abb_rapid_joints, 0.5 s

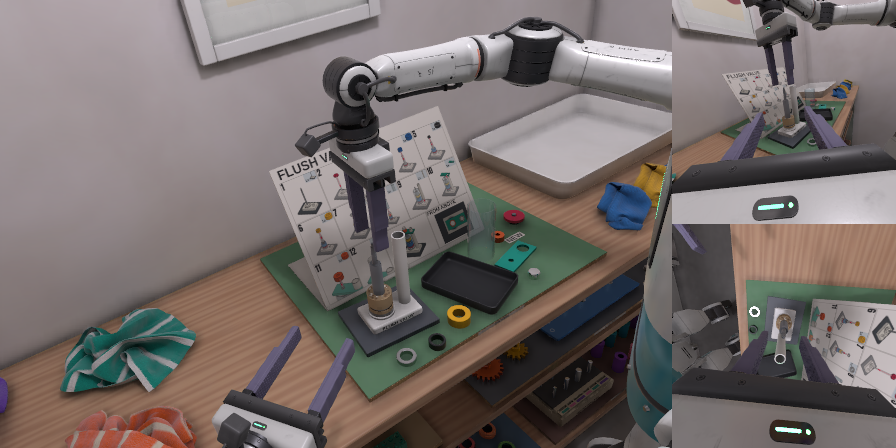R joints 99 7 -90 64 -82 95 -1, 533 -19 222, 0 0 -100, 85 -52 0, 59. L joints 55 60 -80 74 -2 68 -116, 502 191 177, 15 -99 0, -99 -15 0, 75. Torso joints 357. Base. Camera 162 523 682, 53 -65 -55, -83 -54 -15
T_ROB_R: MoveAbsJ [99.0,7.3,-89.6,64.3,-82.3,95.2,-1.0], vmax, fine, tool0;
T_ROB_R: g_MoveTo 59.2;
T_ROB_L: MoveAbsJ [55.1,59.5,-79.8,73.8,-1.6,68.1,-116.0], vmax, fine, tool0;
T_ROB_L: g_MoveTo 74.8;
Set_torso [357.1];
Set_base [0.0,0.0,0.0];

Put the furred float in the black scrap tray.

T_ROB_R: MoveAbsJ [97.2,7.7,-90.5,65.6,-83.5,93.3,-0.3], vmax, fine, tool0;
T_ROB_L: MoveAbsJ [55.1,59.5,-79.8,73.8,-1.6,68.2,-116.0], vmax, fine, tool0;
Set_base [-0.1,0.0,0.0];
